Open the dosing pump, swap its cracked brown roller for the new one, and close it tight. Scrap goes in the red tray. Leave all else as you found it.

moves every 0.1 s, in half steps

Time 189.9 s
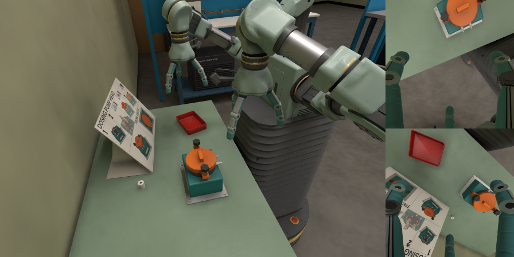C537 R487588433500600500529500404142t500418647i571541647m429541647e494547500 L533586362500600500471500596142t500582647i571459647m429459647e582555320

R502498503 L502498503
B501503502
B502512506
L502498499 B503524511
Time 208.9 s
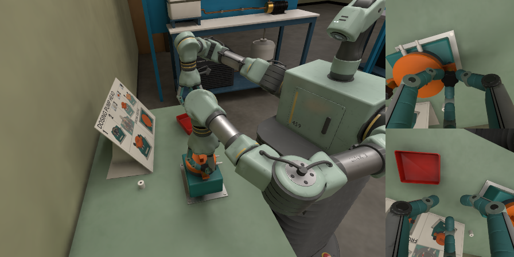C537 R492617443500600500502500400043t500470646i525515647m475515647e517581505 L502633364500600500551500414022t500520646i517491646m484491646e544589310

hold
hold
hold
hold
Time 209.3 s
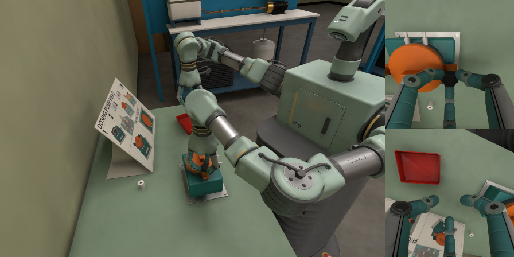C537 R492617443500600500502500400043t500470646i525515647m475515647e517581505 L502633364500600500566500425022t500519646i517491646m484491646e544590310

Li486508492m512510493
Lt500495498i493504497m506505497
Lt500501500i501500500m500499500
Lt500502500i502499500m499499500
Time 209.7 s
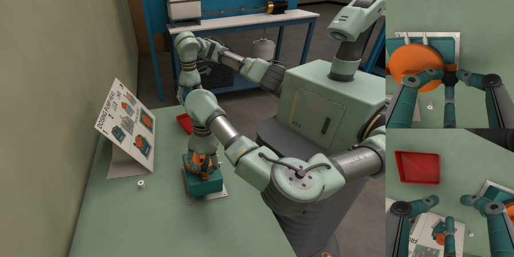C537 R492617443500600500502500400043t500470646i525515647m475515647e517581505 L502633364500600500566500425025t500521646i518490646m483490646e544590310

Lt500503500i502499500m498499500
Lt500503500i503498500m497499500
Li503498500m497499500
L502498499i503498500m497498500
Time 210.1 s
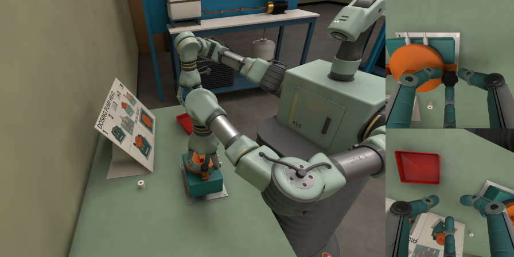C537 R492617443500600500502500400043t500470646i525515647m475515647e517581505 L502632364500600500566500425032t500524646i521488646m480488646e544590310

Lt500502500m497498500
Li502499500
Lt500502500
L504498499500530500500i501499500
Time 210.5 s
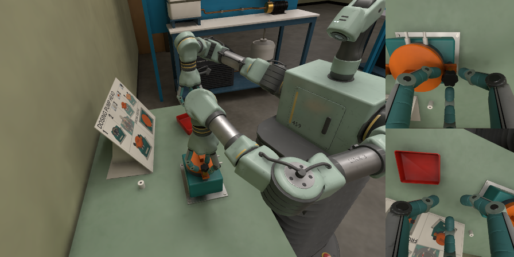C537 R492617443500600500502500400043t500470646i525515647m475515647e517581505 L502632364500600500565500424036t500526646i523487646m477487646e544590310

L504498499498576501500m499500500
L503496498498620501500
L503496498500644500500
L503496498500654500500t500501501e505470496
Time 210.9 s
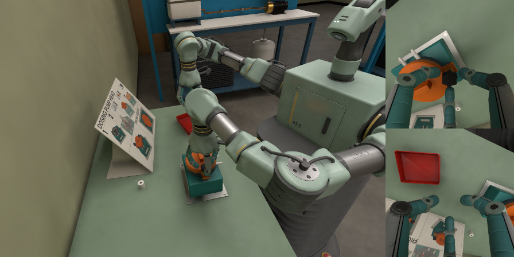C537 R492617443500600500502500400043t500470646i525515647m475515647e517581505 L502632364500600499509499400037t500526646i523487646m477487646e544586309

L502498499500658500500
L503498500500660500500
L503498500500660500500
L504496499500660500500
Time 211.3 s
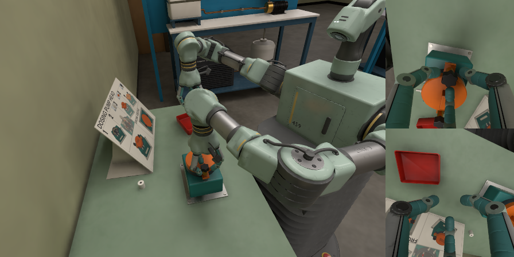C537 R492617443500600500502500400043t500470646i525515647m475515647e517581505 L502633364500600500430500428038t500527647i523487646m477487646e545581309

L504496499500660500500
L504496499500660500500
L502498499500660500500e504476505
L502498499500660500500
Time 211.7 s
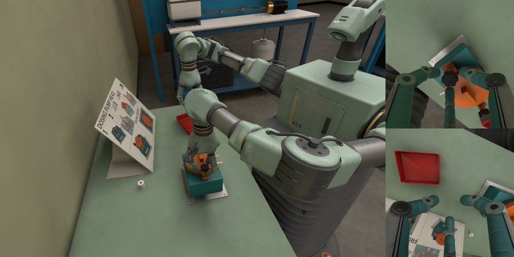C537 R492617443500600500502500400043t500470646i525515647m475515647e517581505 L502632364500600500400500507038t500527647i523487646m477487646e546575309

L502498499500660500500
L504496499500660500500
L504496499500660500500
L504496499500660500500e502486506
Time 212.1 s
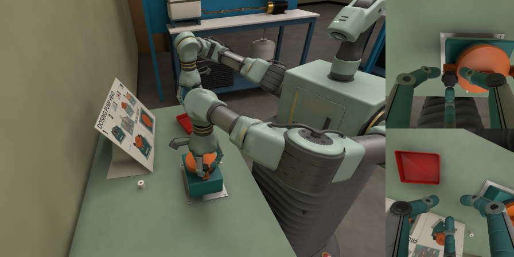C537 R492617443500600500502500400043t500470646i525515647m475515647e517581505 L502632364500600500441500581038t500527647i523487646m477487646e547571310

L503498500500660500500
L503498500500660500500
L502498499500660500500
L503498498500662500500
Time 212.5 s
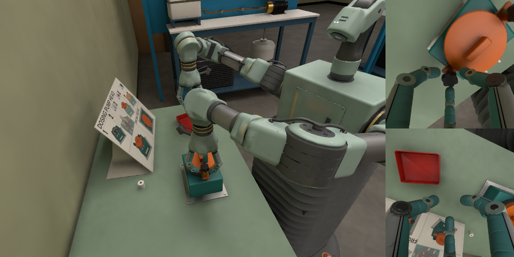C537 R492617443500600500502500400043t500470646i525515647m475515647e517581505 L502633364500600500524500597038t500527647i523487646m477487646e548569311

L503498498500662500500
L503496498500660500500
L503496500500660500500
L503496500500630500500
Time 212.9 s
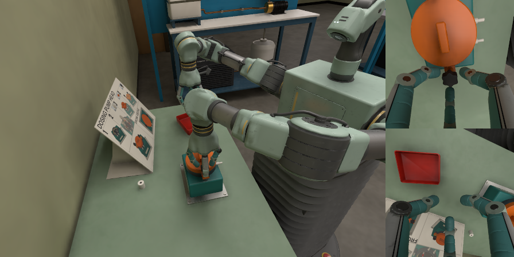C537 R492617443500600500502500400043t500470646i525515647m475515647e517581505 L502632364500600500590500544038t500527647i523487646m477487646e548566311

L503498500500584500500
hold
hold
hold
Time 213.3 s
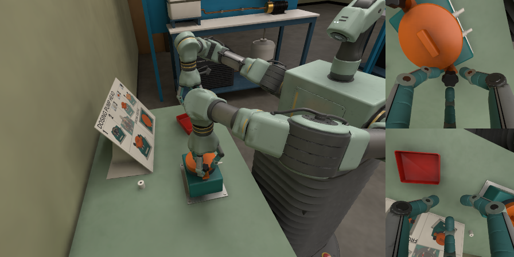C537 R492617443500600500502500400043t500470646i525515647m475515647e517581505 L502632364500600500598500519038t500527647i523487646m477487646e548565312

hold
Lt500498500m501500500
Lt500490500i492504500m508504500
Lt500487500i490506500m510506500
Lt500494500i490506500m510506500
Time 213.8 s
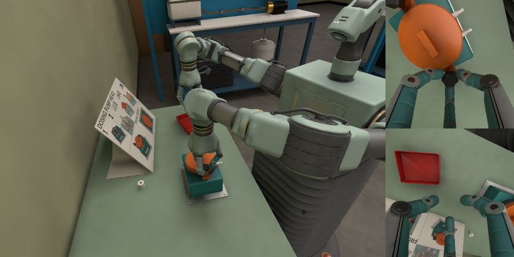C537 R492617443500600500502500400043t500470646i525515647m475515647e517581505 L502632365500600500598500519024t500520648i517490647m482490647e548565312

Lt500500499i495503500m501500500
Lt500493497i495503497m506503497
Lt500487494i489506493m512507493
L503498498i489506493
Lm512508493
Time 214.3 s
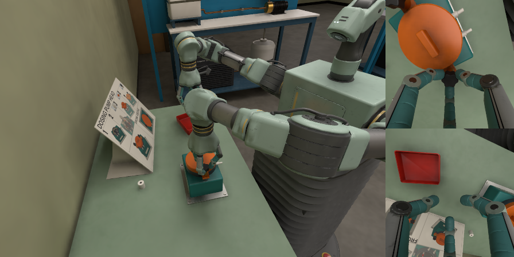C537 R492617443500600500502500400043t500470646i525515647m475515647e517581505 L502633364500600500598500519022t500519647i516490646m483490647e548565312

hold
hold
L503496498501470502500i488507494
L503496498501422502500e495516496
L503496498500380500500t500487495i486508493m513509493
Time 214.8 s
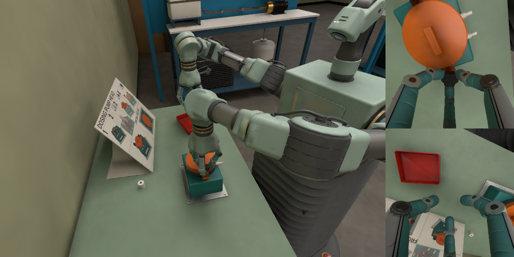C537 R492617444500600500502499400043t500470646i525515647m475515647e517581505 L502633364500600500591500540022t500519647i517491646m484490646e548565311

L503496498500354500500
L503496498500344500500
L503496498500342500500t500485493i484508491m514511491
L503496498501340502500i483508491m515511491
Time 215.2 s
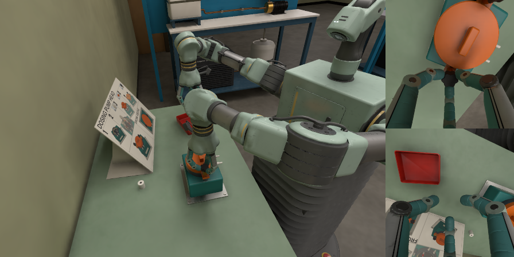C537 R492617444500600500502500400043t500470646i525515647m475515647e517581505 L502633364500600500532500595022t500519647i517491646m484490646e548568310

L503496498500340500500
L503496498500340500500e495524496
L503496498500340500500i484509491
L503496498500338500500
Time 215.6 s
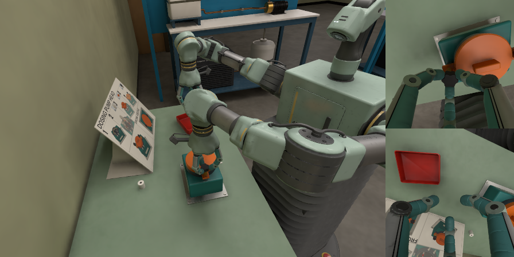C537 R492617444500600500502500400043t500470646i525515647m475515647e517581505 L502632364500600500448500585022t500519647i516491646m483490646e547571310

L503496498500338500500
L503496498500338500500
L504496499500340500500
L504496499500340500500e492526503
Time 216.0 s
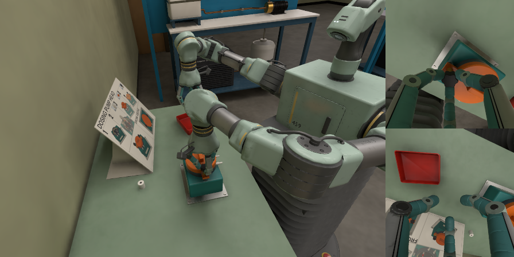C537 R492617444500600500502500400043t500470646i525515647m475515647e517581505 L502632364500600500401500515022t500519647i516490646m483490646e547574309

L504496499500340500500
L503496498500340500500
L502496499500340500500
L502496499500340500500e492534506
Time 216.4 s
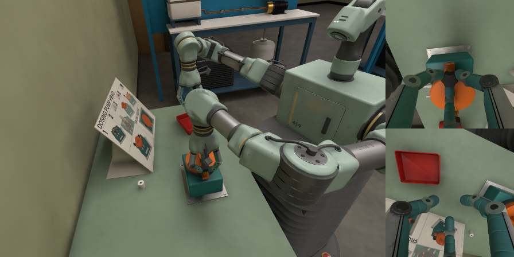C537 R492617444500600500502500400043t500470646i525515647m475515647e517581505 L502632364500600500425500434022t500518647i516490646m483490646e546578309

L502496499500338500500
L503496498502338499500
L502496499502338499500
L502496499500340500500m516513491
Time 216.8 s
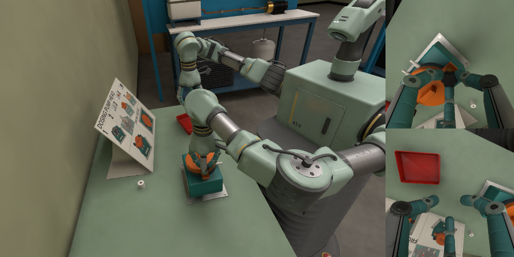C537 R492617444500600500502500400043t500470646i525515647m475515647e517581505 L502632364500600500503500400022t500518647i516490646m484490646e545584309

L502496499500340500500e491538511
L502494499500370500500
L503496498500416500500
hold
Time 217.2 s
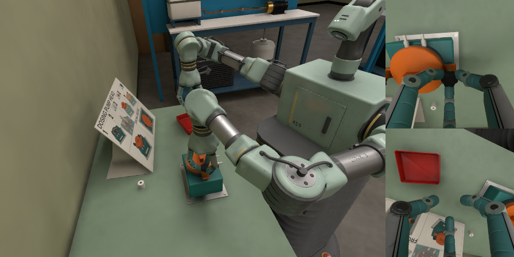C537 R492617443500600500502500400043t500470646i525515647m475515647e517580505 L502632364500600500563500422022t500518647i517490646m484490647e544589310

hold
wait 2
Lt500487494m514512491
Lt500494497i492504496m507506496
Lt500501500i500500501m500500501
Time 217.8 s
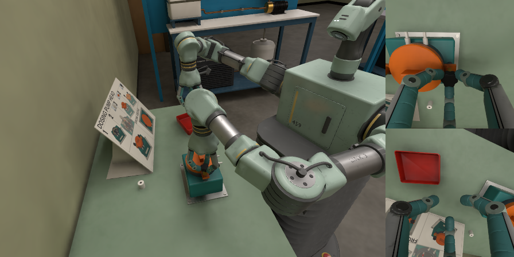C537 R492617444500600500502500400043t500470646i525515647m475515647e517580505 L502632364500600500566500425023t500519647i517490647m484490647e544589310

Lt500502500i501499500m499499500
Lt500502500i502499500m498499500
Lt500503500i503498499m497499499
Lt500506499i505497499m494497499
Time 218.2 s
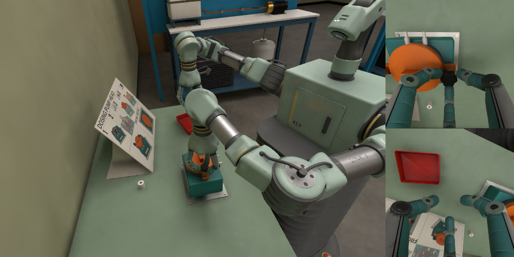C537 R492617443500600500502500400043t500470646i525515647m475515647e517580505 L502632364500600500566500425029t500522647i520488647m481488647e544589310

Lt500506500i505497500m495498500
Lt500504500i503499500
hold
hold
L503496500501530502500
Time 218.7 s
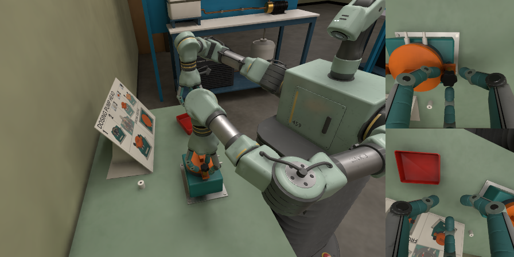C537 R492617443500600500502500400043t500470646i525515647m475515647e517580505 L502632364500600500566500425038t500527647i524487647m477486647e544589310

L503496500501578502500
L503496500501622502500
L502498499498646501500
L502498499498656501500
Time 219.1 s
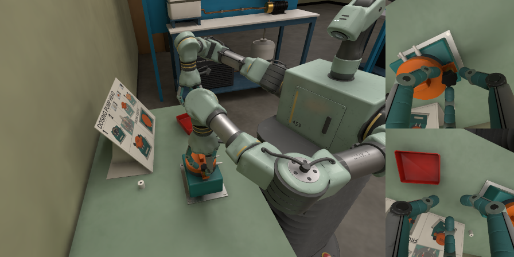C537 R492617443500600500502500400043t500470646i525515647m475515647e517580505 L502632364500600500519500402038t500527647i524487647m477486647e545585309

L502498499498658501500e504468502
L503496500500660500500
L504498499500660500500
L504496499500660500500
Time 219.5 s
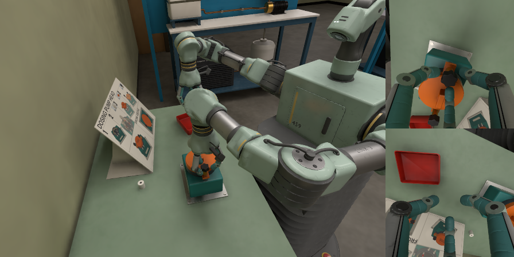C537 R492617444500600500502500400043t500470646i525515647m475515647e517581505 L502632364500600500438500422038t500527647i524487647m477486647e545580309

L503496498498660501500
L504498499498660501500e502476506
L503496500500660500500
L503498500500660500500
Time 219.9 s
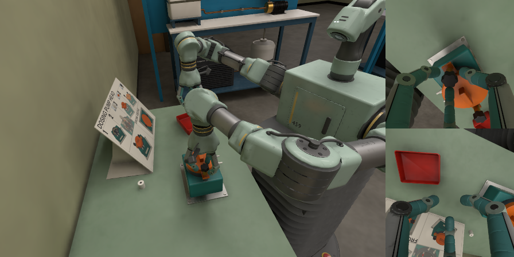C537 R492617443500600500502500400043t500470646i525515647m475515647e517581505 L502632364500600500400500497038t500527647i524487647m477486647e546575309

L502496499500660500500
L503498498500660500500
L504498499500660500500
L503498500501660502500
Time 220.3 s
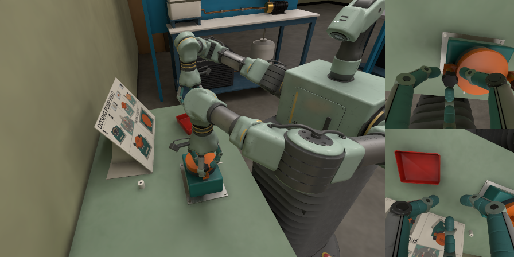C537 R492617443500600500502500400043t500470646i525515647m475515647e517581505 L502632364500600500433500575038t500527647i524487647m477486647e547571310

L503498500501660502500e500488507
L502496499500660503500
L503496498498660501500
L503496498498660501500
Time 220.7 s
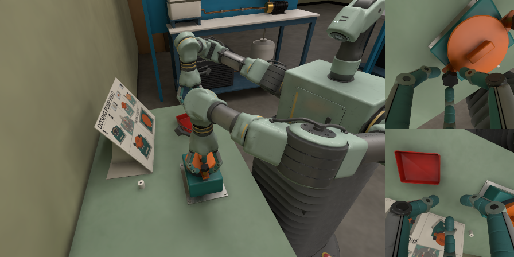C537 R492617443500600500502500400043t500470646i525515647m475515647e517581505 L502632364499600500514500599038t500527647i524487647m477486647e548568310

L504498499500662500500
L504498499500662500500
L503498500500660500500
L503498500500630500500
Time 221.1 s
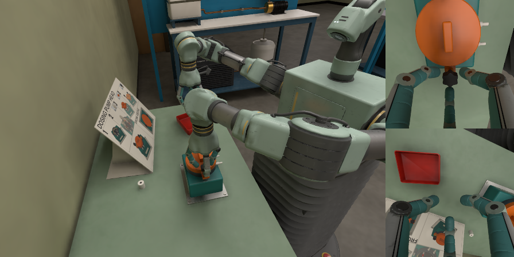C537 R492617443500600500502500400043t500470646i525515647m475515647e517581505 L502632364500600500585500553038t500527647i524487647m477486647e548565311

L502496499498582501500
L503496498500540500500
hold
hold
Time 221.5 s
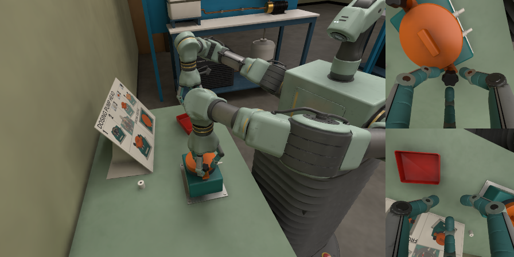C537 R492617443500600500502500400043t500470646i525515647m475515647e517581505 L502632364500600500598500519038t500527647i524487647m477486647e549564311

hold
Lt500499500i499500500m501501500
Lt500490500i492504500m508505500
L503498500t500488500i490506500m511506500
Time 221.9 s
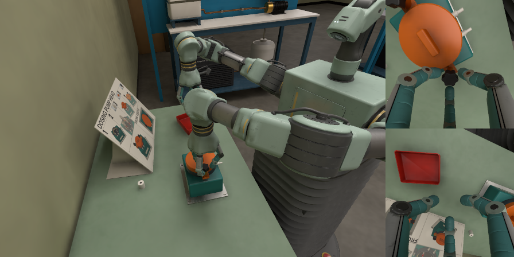C537 R492617443500600500502500400043t500470646i525515647m475515647e517581505 L502632364500600500598500519029t500522647i520488647m481489647e549564311

Lt500492500i490506500m507504500
Lt500497498i497502498m503502498
Lt500493495i492505494m509506494
Lt500488493i486508490m515509490
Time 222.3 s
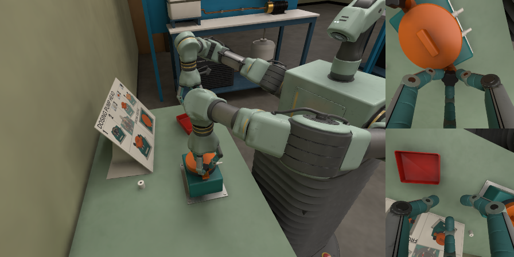C537 R492617443500600500502500400043t500470646i525515647m475515647e517581505 L502632364500600500598500519023t500520646i517491646m484491646e549564311

Li486508492
Li487507493m513508492
L503496500498470501500e496512501
L503496500498422501500
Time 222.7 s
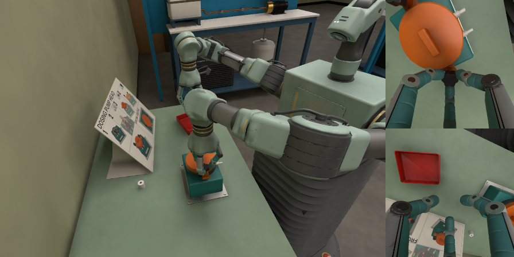C537 R492617443500600500502500400043t500470646i525515647m475515647e517581505 L502632364500600500597500526022t500520646i517491645m484491646e548565311

L503494500500380500500
L503494500500354500500
L503494500501344502500
L503494500501340502500
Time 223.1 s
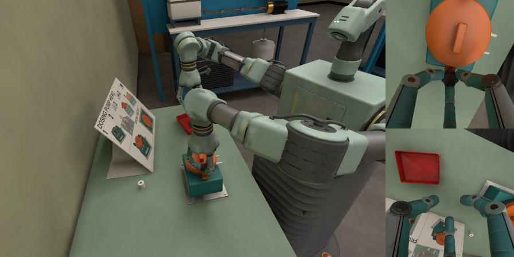C537 R492617443500600500502500400043t500470646i525515647m475515647e517581505 L502632364500600500552500586022t500520646i516490645m484491646e548567311

L503494500501340502500
L503494500500340500500
L503494500500340500500
L503494500500340500500e493524500
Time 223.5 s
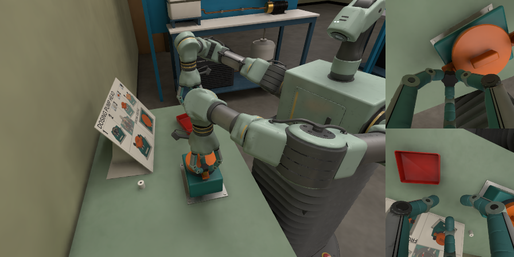C537 R492617443500600500502500400043t500470646i525515647m475515647e517581505 L502632364500600500468500595022t500519646i516490645m484490646e547569310

L502494499500340500500
L502494499501340502500i488509493
L502494499501338502500
L502494499500338500500
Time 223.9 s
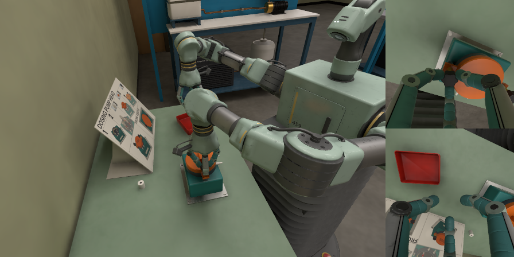C537 R492617444500600500502500400043t500470646i525515647m475515647e517581505 L502632364500600500407500536022t500519646i517490645m484490646e547573309

L502494499500338500500
L502494499500340500500e492528503
L502494499500340500500
L502494499500340500500
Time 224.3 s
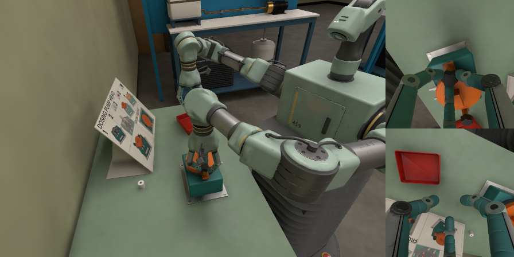C537 R492617444500600500502500400043t500470646i525515647m475515647e517581505 L502632365500600500412500452022t500519646i517490646m484490646e546577309

L502494499500338500500
L503494498500338500500
L503494498500340500500m512510492
L503494498500340500500e494534505
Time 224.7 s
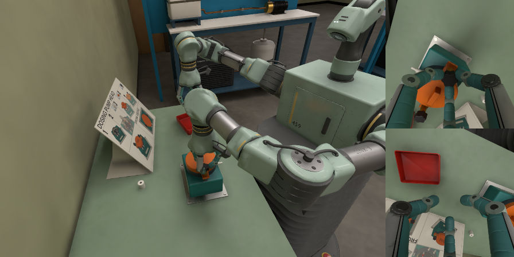C537 R492617444500600500502500400043t500470646i525515647m475515647e517581505 L502632364500600500481500402022t500519646i517491646m484490646e545581309

L503494498500340500500
L503494498500340500500
L504494499500370500500
L504494499500416500500
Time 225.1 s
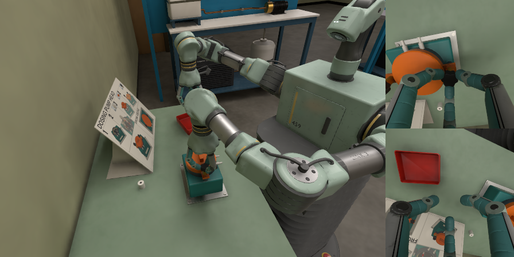C537 R492617443500600500502500400043t500470646i525515647m475515647e517581505 L502632364500600500557500418022t500519646i517491646m484491645e544587309

hold
hold
hold
hold
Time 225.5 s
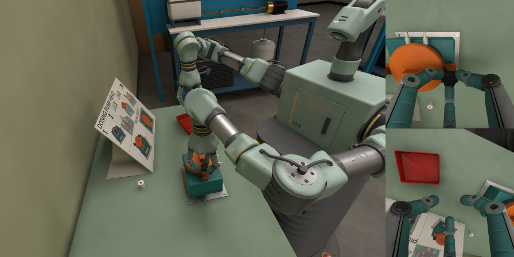C537 R492617443500600500502500400043t500470646i525515647m475515647e517581505 L502632364500600500566500425022t500519646i517491646m484491645e544588310

Li487508493m511510493
Lt500495498i494504497m506505497
Lt500501500i501500500m500499500
Lt500502500i502499500m499499500
